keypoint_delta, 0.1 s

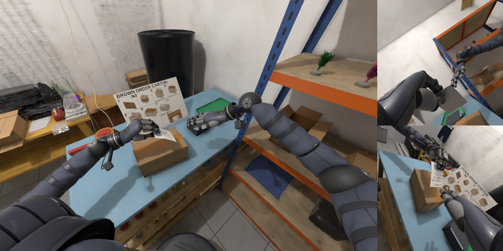R 92 423 400, -9 100 3, -94 -9 33, 30, tips 55 104 75, 27 143 97, 4 154 102, -17 144 97, -40 123 85. L -136 387 374, 78 48 40, -43 88 -22, 0, tips 15 -41 124, 21 -53 124, 4 -53 124, -13 -52 121, -27 -53 110. Base. Head 17 43. Camera 1397, 0 68 73, 100 0 0

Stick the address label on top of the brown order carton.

R500500500496500501504500498t500500500i500500500m500500500r500500501 L498510503502500498502500499t501496498i500503499m500503499r501501499l500500500 B500500500 E500500
